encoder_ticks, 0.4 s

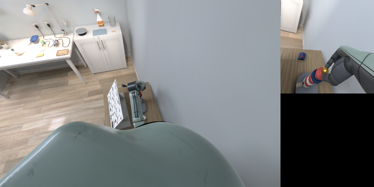R joints -45 10 99 -22 -79 36, 514 350 1005, 0 0 -100, 99 14 0, 9, tips 18 37 149, 21 76 150, 9 54 83, -13 50 74. Torso joints 837. Base. Head 35 58. Camera 87 39 1803, 44 30 -85, 57 -82 0
1537,2164,3174,1802,1152,2453,9,18,37,149,21,76,150,9,54,83,-13,50,74,837,0,0,2048,2446,2707

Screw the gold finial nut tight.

1536,2165,3173,1802,1151,2453,15,13,34,149,25,80,150,9,54,83,-13,49,74,838,0,0,2048,2445,2707
